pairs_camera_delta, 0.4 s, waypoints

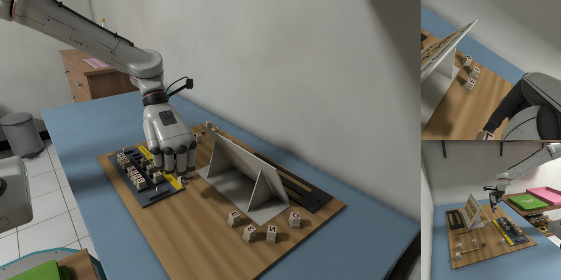R -75 92 673, 2 87 50, 49 42 -76, 5, tips 21 46 176, 23 83 178, 9 62 94, -14 58 83, -30 58 75. Base. Camera 511, 0 -87 -49

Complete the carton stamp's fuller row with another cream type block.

position x=-65 y=-19 z=+35 rotation rx=+0.0 ry=+24.8 rz=+15.4 grip=-5 thumb thumb_x=+1 thumb_y=+12 thumb_z=-3 index index_x=+2 index_y=-12 index_z=-4 middle middle_x=+0 middle_y=+1 middle_z=-4 ring ring_x=-1 ring_y=+2 ring_z=-3 little little_x=+0 little_y=+1 little_z=-2 | base forward=+0 left=+0 turn_left=+0.0
